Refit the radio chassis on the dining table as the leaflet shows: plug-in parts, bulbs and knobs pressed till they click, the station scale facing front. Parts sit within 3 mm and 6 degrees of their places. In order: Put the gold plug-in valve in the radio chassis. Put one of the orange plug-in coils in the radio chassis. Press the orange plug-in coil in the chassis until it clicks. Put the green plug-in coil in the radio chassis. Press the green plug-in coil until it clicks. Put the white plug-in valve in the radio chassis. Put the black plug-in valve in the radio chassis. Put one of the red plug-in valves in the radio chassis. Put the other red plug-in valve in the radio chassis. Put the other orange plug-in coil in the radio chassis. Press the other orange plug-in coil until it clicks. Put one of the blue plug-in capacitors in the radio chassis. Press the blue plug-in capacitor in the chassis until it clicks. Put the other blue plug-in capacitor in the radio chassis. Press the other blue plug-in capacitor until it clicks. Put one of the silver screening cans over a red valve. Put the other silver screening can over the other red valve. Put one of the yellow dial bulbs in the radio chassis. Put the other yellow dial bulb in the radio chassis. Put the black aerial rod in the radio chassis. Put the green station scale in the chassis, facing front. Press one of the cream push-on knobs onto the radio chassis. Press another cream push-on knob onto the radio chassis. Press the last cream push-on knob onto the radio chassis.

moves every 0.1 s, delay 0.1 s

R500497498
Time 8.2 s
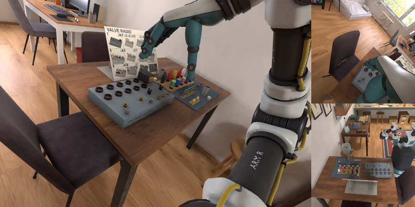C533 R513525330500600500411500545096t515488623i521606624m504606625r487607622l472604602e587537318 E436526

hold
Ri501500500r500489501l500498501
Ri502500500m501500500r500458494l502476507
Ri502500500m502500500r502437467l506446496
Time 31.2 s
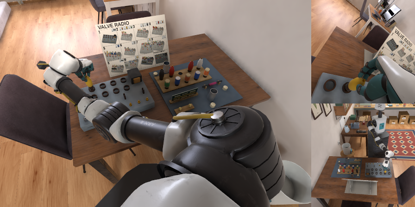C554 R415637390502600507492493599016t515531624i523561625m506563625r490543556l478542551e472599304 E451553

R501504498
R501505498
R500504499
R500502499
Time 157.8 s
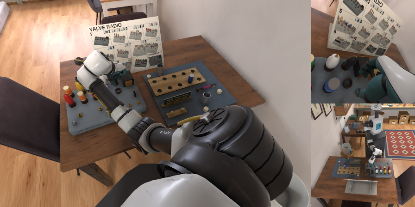C554 R456638386502600499525500597038t516520624i525574626m506573625r490541565l479539558e496617303 E451553

R554503515500512500500l500500501
R553502514500511500500
R553502514501511500500
R554502514501511500500
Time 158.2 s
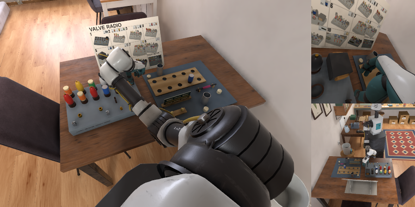C554 R478640393501600499540501592043t515518624i524576626m506576626r490540566l478539560e512619309 E451553

R555503515500512499500
R555502515500512499500
R554502515500512500500
R553502514501511500500
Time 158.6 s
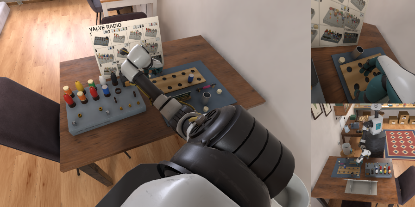C554 R500642399501600499554500584043t515518624i524576626m506576626r490540566l478539560e530616315 E451553

R554502515501511500500
R554503514500511500500
R554502515500512500500
R553502514500512500500
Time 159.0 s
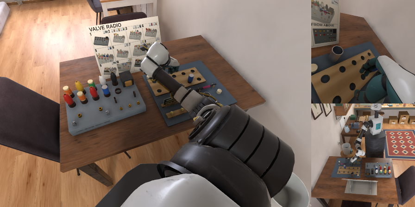C554 R521643406500600499567500574043t515518624i524576626m506576626r490540566l478539560e548609320 E451553

R553502515501511500500
R553503514501511500500
R550504513501510499500
R541506510500509499500
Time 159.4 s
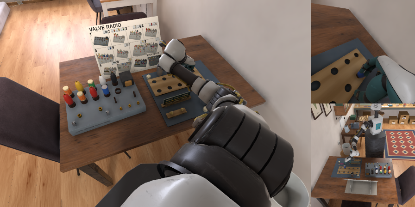C554 R542645412500600500578500563043t515518624i524576626m506576626r490540566l478539560e560599323 E451553

R530508507500506500500
R515505504500503500500
hold
hold
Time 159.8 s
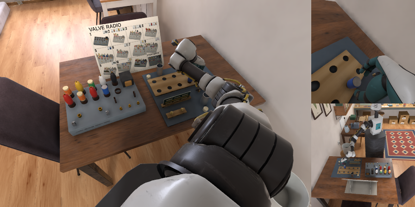C554 R555649416500600499583500555043t515518624i524576626m506576626r490540566l478539560e562596324 E451553

R499498498
hold
hold
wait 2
R499498499
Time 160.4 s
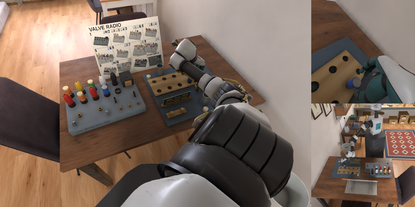C554 R555649416500600499583500555043t515518624i524576626m506576626r490540566l478539560e562596324 E451553

hold
hold
hold
R500507499
R500516499
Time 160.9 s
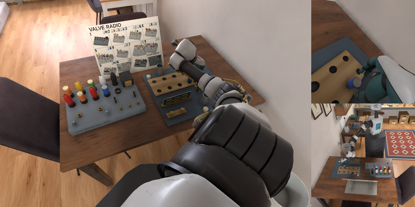C554 R555649416500600499583500555043t515518624i524576626m506576626r490540566l478539560e562596324 E451553

R500521499
R500517499
R500509499
hold
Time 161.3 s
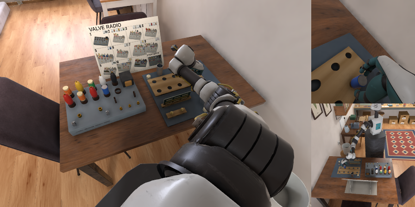C554 R555656416500600499583500555043t515518624i524576626m506576626r490540566l478539560e558600323 E451553

hold
hold
Rt500505500i500494500m500495500
hold
Ri500494500m500495500
